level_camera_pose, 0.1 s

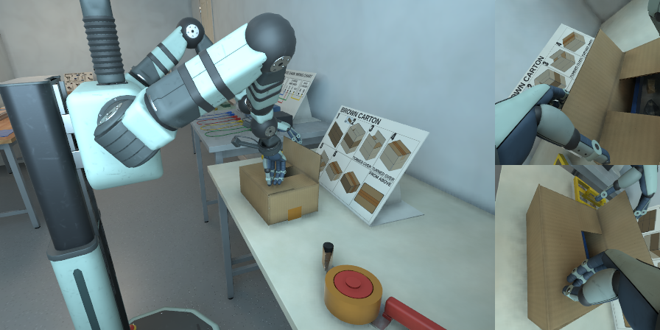R 53 384 803, -8 98 -16, 47 18 86, 5, tips 13 30 105, 18 48 105, 3 48 105, -10 48 102. L 118 343 987, 20 98 -7, -95 21 23, 81, tips 13 10 103, 17 -90 104, 3 -90 106, -11 -90 102. Base. Camera 1282, -2 38 93, 100 5 0
R513596451492598484547518586005t500500500i500500500m500500500r500500500 L529586497520598493405521523081t500500500i500500500m500500500r500500500 B500500500

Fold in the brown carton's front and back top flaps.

R513597450491598484547518586007i500504501r500501500 L523585494518598494405519524081i500501500
